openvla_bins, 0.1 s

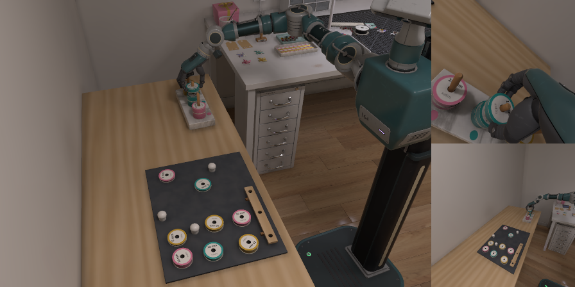R -93 -234 1568, 3 77 64, -96 19 -19, 49, tips 15 14 124, 24 77 125, 6 78 125, -10 43 56, -22 42 51. Base. Camera 948, -3 -76 -64

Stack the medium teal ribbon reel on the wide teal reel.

128 131 130 128 128 128 90 128 128 128 128 128 128 128 128 128 128 128 128 128 128 128 128 128 128
